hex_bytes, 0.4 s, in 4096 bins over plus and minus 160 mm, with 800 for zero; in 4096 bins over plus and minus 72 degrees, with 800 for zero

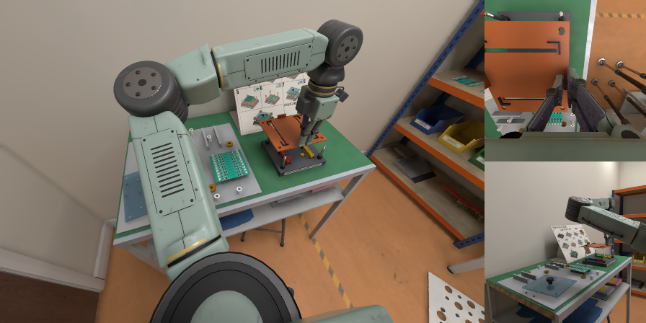R 184 355 409, 0 100 -1, 31 -1 -95, 5. Base. Camera 504, 0 74 67, 100 0 0

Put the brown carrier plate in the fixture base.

924808924800800800FFF800800800
